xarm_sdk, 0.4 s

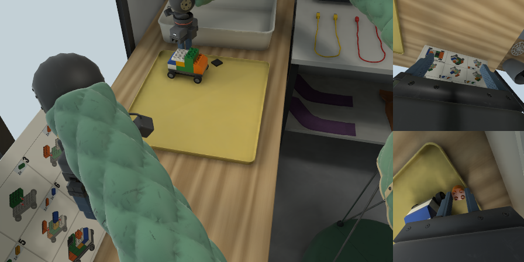R 818 -450 31, 0 0 -100, -39 -92 0, 30. L 774 321 288, 0 0 -100, 0 100 0, 110. Camera 539 631 780, 15 -67 -73, -98 -20 -3
right.set_servo_cartesian([817.8, -450.4, 31.2, -179.9, 0.3, -23.0])
right.set_gripper_position(230)
left.set_servo_cartesian([774.3, 320.9, 288.0, 179.9, -0.1, -180.0])
left.set_gripper_position(850)

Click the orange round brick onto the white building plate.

right.set_servo_cartesian([818.2, -450.3, 51.1, -179.9, 0.2, -23.0])
right.set_gripper_position(138)
left.set_servo_cartesian([774.6, 320.7, 287.8, 179.9, -0.1, -180.0])
